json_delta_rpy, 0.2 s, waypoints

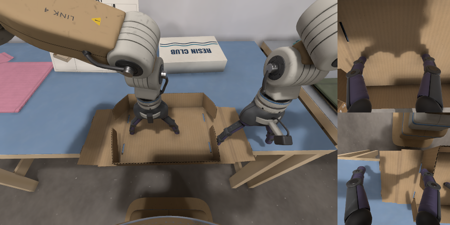R 304 -216 853, -8 -1 -100, -3 100 -1, 126, tips 0 -75 146, 0 73 147. L 358 47 815, 1 0 -100, 2 -100 0, 126, tips 0 75 146, 0 -74 146. Base. Head 0 52. Camera 109 -1 1235, 62 0 -79, 0 -100 0

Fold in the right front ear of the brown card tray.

{"right": {"position": {"x": -0.9, "y": 15.3, "z": -1.3}, "rotation": {"roll": 0.6, "pitch": -0.4, "yaw": 0.0}, "index": {"index_x": 0.0, "index_y": 2.5, "index_z": -0.8}}, "left": {"position": {"x": -0.1, "y": 0.1, "z": -8.3}, "rotation": {"roll": 0.2, "pitch": 0.0, "yaw": 0.0}, "grip": 0.93, "thumb": {"thumb_x": 0.0, "thumb_y": -8.7, "thumb_z": 3.2}, "index": {"index_x": 0.0, "index_y": 16.6, "index_z": 5.5}}, "base": {"forward": -0.2, "left": 0.0, "turn_left": 0.0}}
